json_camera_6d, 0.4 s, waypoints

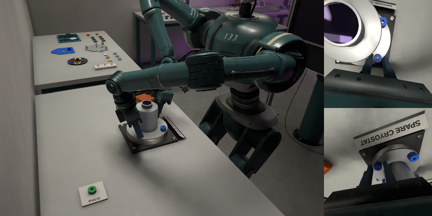R -29 23 1015, -30 87 40, 33 48 -81, 30. L -83 86 905, 25 78 57, 33 49 -81, 27. Base. Camera 593, 2 -86 -51
{"right": {"position": [-0.029, 0.023, 1.015], "rotation": [0.895, 0.109, 0.432, 0.332, 0.483, -0.811], "gripper": 0.030}, "left": {"position": [-0.083, 0.086, 0.905], "rotation": [0.910, -0.392, 0.135, 0.329, 0.487, -0.809], "gripper": 0.027}, "base": [0.000, 0.000, 0.000]}

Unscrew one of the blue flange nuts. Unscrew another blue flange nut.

{"right": {"position": [-0.029, 0.023, 1.015], "rotation": [0.896, 0.106, 0.432, 0.331, 0.489, -0.807], "gripper": 0.000}, "left": {"position": [-0.082, 0.086, 0.906], "rotation": [0.910, -0.392, 0.134, 0.328, 0.487, -0.809], "gripper": 0.000}, "base": [0.000, 0.000, 0.000]}
